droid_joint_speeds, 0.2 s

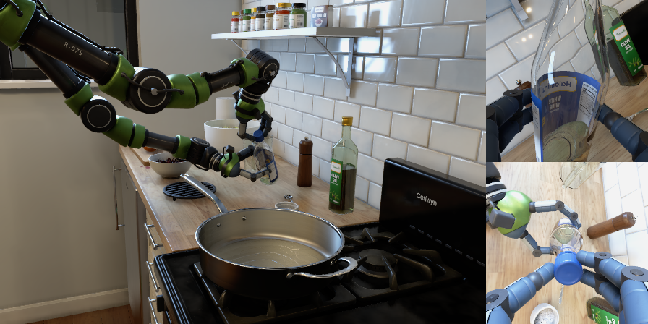R joints -15 52 52 23 -111 3, 759 53 226, 43 47 -77, 86 6 51, 21, tips 0 -20 144, 12 18 146, -12 18 146. L joints 3 30 42 80 -51 -41, 818 121 116, 95 -31 8, -20 -77 -60, 56, tips 0 36 145, 12 -36 146, -12 -37 146. Torso joints 755. Camera 243 -1172 485, 35 90 -25, 93 -35 1

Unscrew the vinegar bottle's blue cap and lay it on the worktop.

[-0.20, -0.18, 0.42, -1.31, 0.18, -1.79, 0.95, 0.000, 0.000, 0.000, 0.000, 0.000, 0.000, 0.000, 0.000, 0.000, 0.00, 0.00, 0.00, 0.00, 0.00, 0.00, 0.67, 0.000, 0.000, 0.000, 0.000, 0.000, 0.000, 0.000, 0.000, 0.000, 0.000]
